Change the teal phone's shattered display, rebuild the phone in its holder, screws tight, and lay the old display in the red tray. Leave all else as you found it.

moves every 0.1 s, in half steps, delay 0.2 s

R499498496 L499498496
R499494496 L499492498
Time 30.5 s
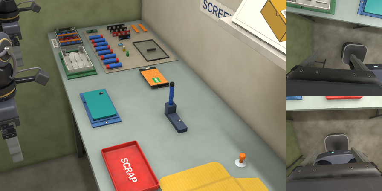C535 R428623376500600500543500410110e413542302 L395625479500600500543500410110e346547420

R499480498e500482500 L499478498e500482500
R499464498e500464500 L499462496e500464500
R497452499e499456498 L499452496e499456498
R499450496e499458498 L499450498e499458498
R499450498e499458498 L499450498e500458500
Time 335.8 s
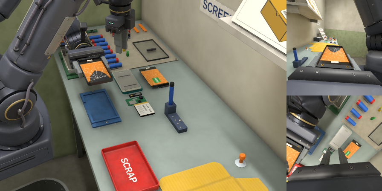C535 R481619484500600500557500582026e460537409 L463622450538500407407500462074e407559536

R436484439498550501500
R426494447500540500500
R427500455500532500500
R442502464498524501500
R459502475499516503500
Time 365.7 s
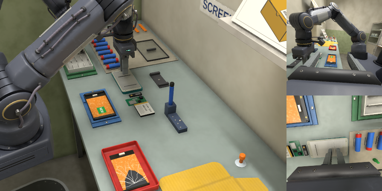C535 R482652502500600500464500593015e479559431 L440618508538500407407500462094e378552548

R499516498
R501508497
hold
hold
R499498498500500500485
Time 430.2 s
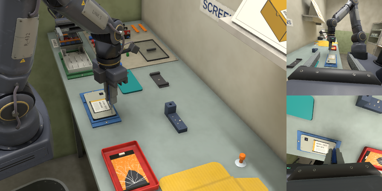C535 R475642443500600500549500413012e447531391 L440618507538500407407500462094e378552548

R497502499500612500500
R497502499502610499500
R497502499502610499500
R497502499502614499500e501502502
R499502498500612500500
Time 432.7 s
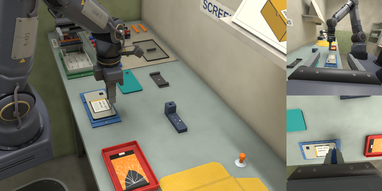C535 R475642443500600500556500417012e447532390 L440618507538500407407500462094e378552548

R499500498500390500500
R497498499500390500500
R498498501502390499500
R499500498500386500500
R499500498500388500500
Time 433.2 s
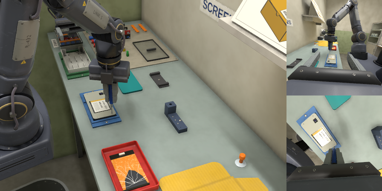C535 R475642443500600500600500510012e449533389 L440618507538500407407500462094e378552548

R499498498500386500500
R497498499500386500500
R497498499500386500500
R499500498502390499500
R499500498502396499500
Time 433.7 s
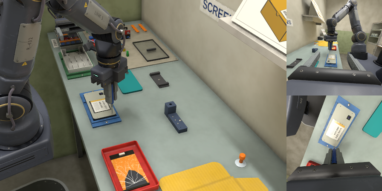C535 R475642443500600500539500592012e450534387 L440618507538500407407500462094e378552548

R497502499500434500500
R497506499500484500500
R499506498500542500500
R499502498500590500500
R499502498500612500500
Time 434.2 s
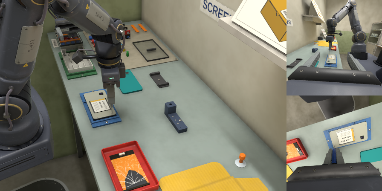C535 R475643443500600500486500599012e451534387 L440618507538500407407500462094e378552548

R499502498500616500500
R499502498500616500500
R499502498500614500500
R499502498500614500500
R499502498500616500500
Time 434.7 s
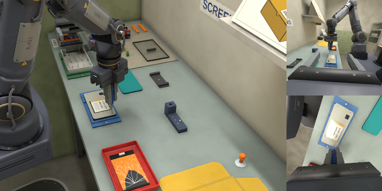C535 R475643443500600500577500563012e449533389 L440618508538500407407500462094e378552548

R499502498500616500500e501500504
R499502498500614500500
R499502498500616500500
R499502498500612500500
R499502498500616500500
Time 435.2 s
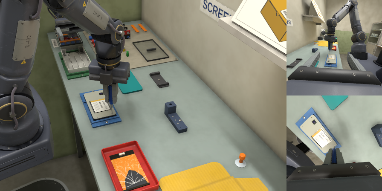C535 R475643443500600500593500463012e448532390 L440618507538500407407500462094e378552548

R499502498500614500500
R499502498500614500500
R499502498500616500500
R497502499502614499500
R497502499502616499500
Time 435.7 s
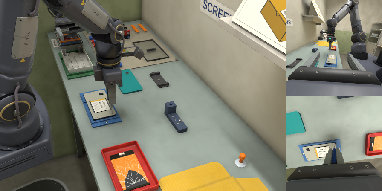C535 R476643443500600500511500401012e447531392 L440618508538500407407500462094e378552548

R497502499500612500500
R499502498501614502500
R499502498502614499500
R497502499502608499500
R497502499500566500500
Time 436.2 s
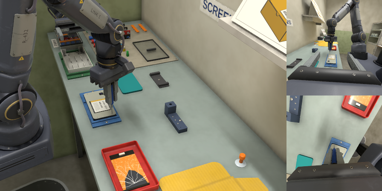C535 R476643443500600500418500443012e445530394 L440618508538500407407500462094e378552548

R499502498500524500500
hold
hold
R497498499
R497494499500494500500
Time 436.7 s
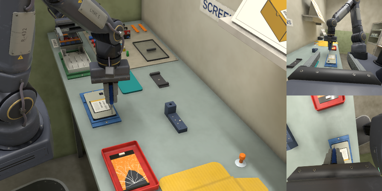C535 R475643443500600500402500479012e445530394 L440618508538500407407500462094e378552548

R499494498500454500500
R499496498500412500500
R499498498500392500500
R499500498500388500500
R499500498500390500500
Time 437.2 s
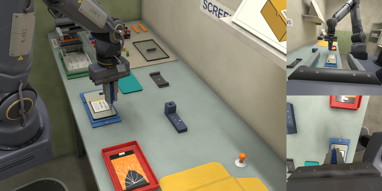C535 R475642442500600500429500430012e445530393 L440618507538500407407500462094e378552548

R497500499500388500500
R497498499500388500500
R500498500500386500500
R500498500500386500500
R499500498500388500500
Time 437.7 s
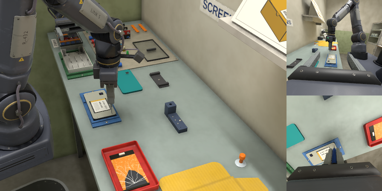C535 R475642443500600500527500404012e446531392 L440618507538500407407500462094e378552548

R499500498500390500500
R497498499500388500500
R497498499500386500500
R499500498500388500500
R499500498500390500500
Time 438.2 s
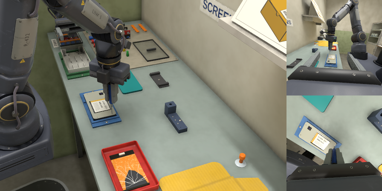C535 R475642443500600500598500478012e448532390 L440618507538500407407500462094e378552548

R497498499500386500500
R497498499500386500500e511506489
R499500498500388500500
R499500498502388499500
R498498501502388499500
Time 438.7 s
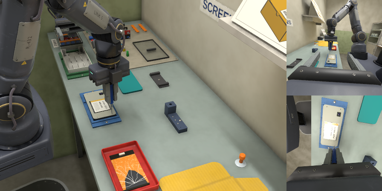C535 R475642442500600500566500575012e450533388 L440618507538500407407500462094e378552548

R497498499499386498500
R499500498499394498500
R499504498500436500500
R499506498500486500500
R497504499500544500500
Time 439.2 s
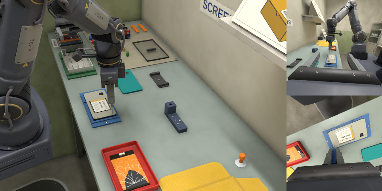C535 R475642442500600500481500598012e451534387 L440618507538500407407500462094e378552548

R499502498500590500500
R499502498500610500500
R499502498500618500500
R499502498500616500500
R499502498500616500500
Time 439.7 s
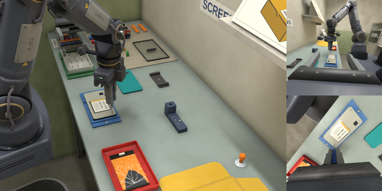C535 R475643443500600500553500585012e450533388 L440618507538500407407500462094e378552548

R499502498500614500500
R499502498500614500500
R499502498500614500500
R499502498500614500500
R499502498500618500500
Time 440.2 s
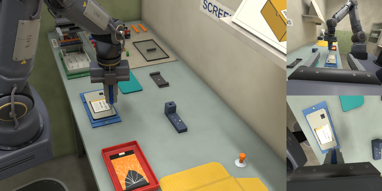C535 R475643443500600500600500495012e449532390 L440618507538500407407500462094e378552548

R499502498500618500500
R499502498500616500500
R499502498500614500500
R497502497500616500500
R497502497500614500500
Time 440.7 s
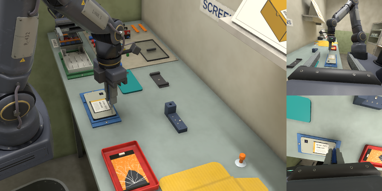C535 R476643443500600500542500409012e447531392 L440618508538500407407500462094e378552548

R497502499500614500500
R497502499500614500500
R497502499502614499500
R499502498502614499500
R499502498503614501500
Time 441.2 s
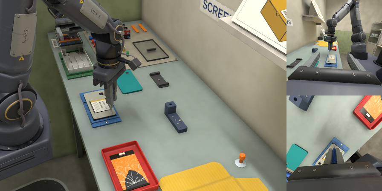C535 R476643443501600500440500420012e445530394 L440618507538500407407500462094e378552548

R497502499500606500500
R497502499500568500500
R497502499502524499500
hold
hold
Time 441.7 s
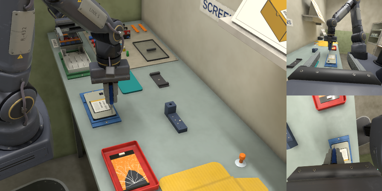C535 R475643442500600500402500479012e444530395 L440618508538500407407500462094e378552548

R499498498
R499494498501494502500
R499494498500454500500
R499496498500410500500
R497498499500392500500
R498500501500390500500
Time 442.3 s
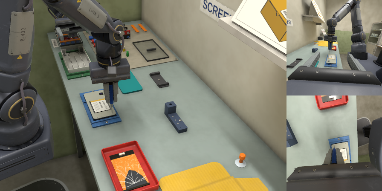C535 R476642442500600500411500455012e444530394 L440618508538500407407500462094e378552548

R499500498500388500500
R499498498500390500500
R500498500500388500500
R500500500500388500500
R497500499500390500500
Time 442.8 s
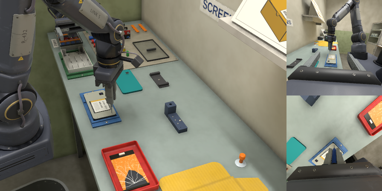C535 R475642443500600500495500400012e446531392 L440618507538500407407500462094e378552548

R497498499500388500500
R499498498500386500500e508506488
R499500498500388500500
R499500498500388500500
R497498499502386499500
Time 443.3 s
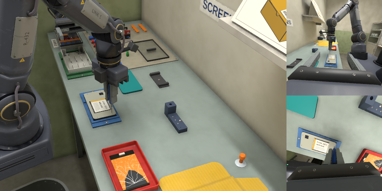C535 R476642443500600500585500447012e448532390 L440618508538500407407500462094e378552547

R497498499502386499500
R499498498500386500500
R499500498499386498500
R497500499500388500500
R497498499500386500500
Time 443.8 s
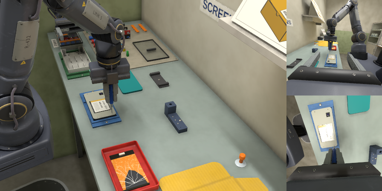C535 R476642443500600500587500549012e449533389 L440618507538500407407500462094e378552547

R499498498500386500500
R499500498500386500500
R499500498502398499500
R497502499502436499500
R497506499500484500500
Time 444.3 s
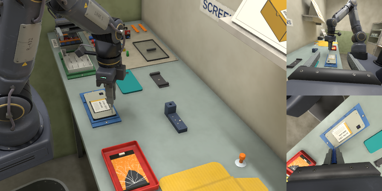C535 R475642442500600500499500600012e450534387 L440618507538500407407500462094e378552548

R500504500500544500500
R499502498500590500500
R499502498500610500500
R499502498500616500500
R499502498500616500500
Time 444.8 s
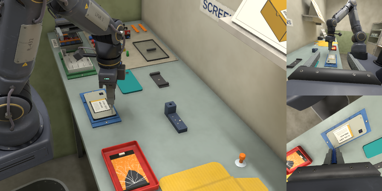C535 R475643443500600500524500597012e450533388 L440618507538500407407500462094e378552548

R499502498500614500500
R499502498500616500500
R499502498500616500500
R499502498500616500500
R499502498500614500500
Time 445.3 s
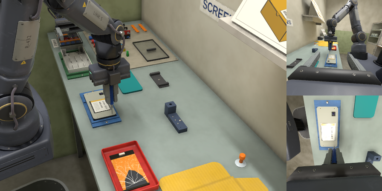C535 R475643443500600500597500525012e448532390 L440618508538500407407500462094e378552548

R499502498500616500500
R499502498500614500500
R499502498500614500500
R499502498500618500500
R499502498500616500500
